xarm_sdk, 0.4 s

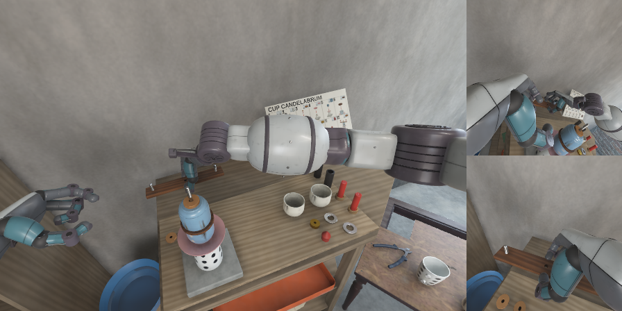R 908 17 180, 10 35 -93, 96 -27 0, 20, tips 24 30 134, 25 85 135, 9 56 79. L 795 250 328, -26 -89 -37, -96 28 0, 36, tips 23 -19 142, 23 -97 143, 8 -54 93. Camera 374 142 652, 69 -41 -59, -57 -82 -10
right.set_servo_cartesian([907.8, 17.1, 180.3, 179.8, -21.5, 74.4])
right.set_gripper_position(145)
right.move_thumb(24.0, 29.7, 133.5)
right.move_index(25.3, 84.7, 135.2)
right.move_middle(8.8, 56.1, 78.7)
left.set_servo_cartesian([795.1, 250.4, 327.7, -179.5, -68.3, -106.8])
left.set_gripper_position(258)
left.move_thumb(22.6, -19.2, 141.6)
left.move_index(22.9, -97.4, 143.1)
left.move_middle(8.5, -54.2, 92.9)

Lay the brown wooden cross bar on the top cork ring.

right.set_servo_cartesian([874.8, 24.6, 275.8, 180.1, -21.3, 74.5])
right.set_gripper_position(35)
right.move_thumb(24.4, 36.7, 131.5)
right.move_index(26.3, 76.0, 132.2)
right.move_middle(8.7, 55.3, 79.4)
left.set_servo_cartesian([794.9, 250.4, 327.6, -179.5, -68.3, -106.8])
left.set_gripper_position(261)
left.move_thumb(22.7, -19.2, 141.5)
left.move_index(22.8, -97.0, 142.8)
left.move_middle(8.5, -54.2, 92.4)
